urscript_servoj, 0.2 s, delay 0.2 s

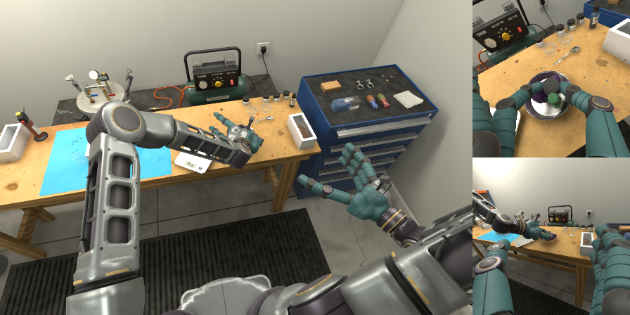R joints 73 33 -1 134 83 79 -88, 469 -441 1171, 91 40 -9, 39 -91 -13, 202, tips 0 -119 232, 37 116 235, 0 116 235, -37 116 235. L joints -2 75 26 98 26 -51 15, 848 -225 982, 78 -26 -57, -46 -86 -23, 33, tips 0 32 232, 37 -164 206, 0 -29 235, -37 -164 206. Torso joints 241. Camera 45 -17 1936, 57 -11 -82, -20 -98 0
servoj([1.2757, 0.5685, -0.0189, 2.3421, 1.4430, 1.3820, -1.5350]) # right
rq_move(0) # right
set_thumb([0.000, -0.119, 0.232]) # right
set_index([0.037, 0.116, 0.235]) # right
set_middle([0.000, 0.116, 0.235]) # right
set_ring([-0.037, 0.116, 0.235]) # right
servoj([-0.0427, 1.3142, 0.4579, 1.7111, 0.4483, -0.8821, 0.2638]) # left
rq_move(213) # left
set_thumb([0.000, 0.032, 0.232]) # left
set_index([0.037, -0.164, 0.206]) # left
set_middle([0.000, -0.029, 0.235]) # left
set_ring([-0.037, -0.164, 0.206]) # left
set_torso([0.241])

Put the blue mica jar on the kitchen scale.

servoj([-0.0471, 1.2903, 0.4622, 1.7270, 0.4668, -0.8803, 0.2582]) # left
rq_move(234) # left
set_thumb([0.000, 0.024, 0.229]) # left
set_index([0.037, -0.153, 0.216]) # left
set_middle([0.000, -0.015, 0.231]) # left
set_ring([-0.037, -0.153, 0.216]) # left
